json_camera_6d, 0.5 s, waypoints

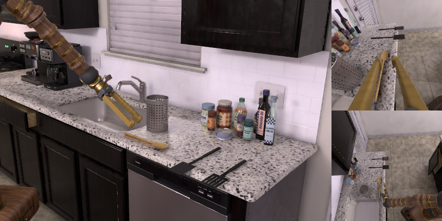R -151 48 1676, 71 69 -14, -48 33 -81, 40. Camera 684, 1 -95 -31
{"arm": {"position": [-0.151, 0.048, 1.676], "rotation": [0.517, -0.645, -0.563, -0.481, 0.326, -0.814], "gripper": 0.040}}

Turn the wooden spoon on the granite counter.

{"arm": {"position": [-0.161, 0.063, 1.757], "rotation": [0.482, -0.622, -0.617, -0.642, 0.229, -0.732], "gripper": 0.040}}
